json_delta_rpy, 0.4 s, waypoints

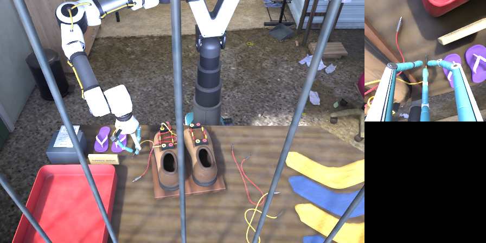R 464 -399 830, -5 6 -100, -89 -46 2, 15, tips 0 -14 199, 12 7 199, -12 7 199. Base. Camera 1298 -305 1835, -69 8 -72, 14 99 -2

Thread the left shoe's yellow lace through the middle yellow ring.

{"arm": {"position": {"x": -2.9, "y": 3.3, "z": -0.1}, "rotation": {"roll": -3.5, "pitch": -2.6, "yaw": 10.8}, "thumb": {"thumb_x": 0.0, "thumb_y": -0.3, "thumb_z": 0.1}, "index": {"index_x": 0.3, "index_y": -0.1, "index_z": 0.1}, "middle": {"middle_x": -0.4, "middle_y": 0.6, "middle_z": 0.3}}, "base": {"forward": 0.0, "left": 0.1, "turn_left": 0.0}}
